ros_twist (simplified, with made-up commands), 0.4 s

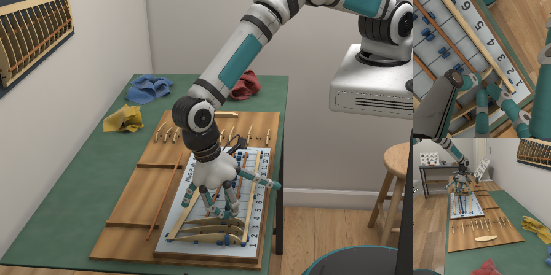R 315 557 72, -24 -12 -96, -22 97 -6, 12, tips 0 -14 147, 112 -36 130, 8 11 146, -8 11 146, -109 -36 132. Base. Camera -86 1622 840, 34 -82 -46, -93 -36 -5

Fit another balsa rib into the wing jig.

twist: {linear: {x: 0.013, y: -0.014, z: 0.022}, angular: {x: 0.02, y: -0.01, z: -0.08}}
gripper: {position: 0.012}
thumb: {thumb_x: 0.000, thumb_y: 0.000, thumb_z: 0.000}
index: {index_x: 0.000, index_y: 0.000, index_z: 0.000}
middle: {middle_x: 0.000, middle_y: 0.000, middle_z: 0.000}
ring: {ring_x: 0.000, ring_y: 0.000, ring_z: 0.000}
little: {little_x: -0.003, little_y: 0.000, little_z: -0.003}
cmd_vel: {linear: {x: 0.000, y: 0.000}, angular: {z: 0.000}}
